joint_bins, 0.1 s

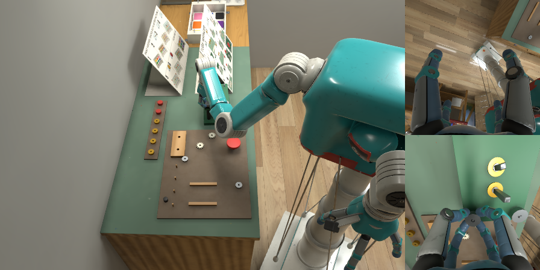R joints 14 29 131 95 -30 -107 154, -115 -658 117, 0 0 -100, 34 94 0, 19, tips 0 -16 123, 17 0 123, 0 17 122, -16 0 122. L joints 106 25 -65 79 -74 102 -11, 418 -7 507, 0 0 -100, 0 -100 0, 126, tips 0 73 123, 73 0 123, 0 -73 123, -73 0 123. Torso joints 664. Base. Camera 782 -120 1165, -53 -35 -77, -48 87 -6

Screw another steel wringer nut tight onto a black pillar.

128 128 128 128 128 128 128 9 128 128 128 128 128 128 128 128 128 128 128 128 128 128 128 128 128 128 128 255 128 128 128 128 128 128 128 128 128 128 128 128 128 128 128 128
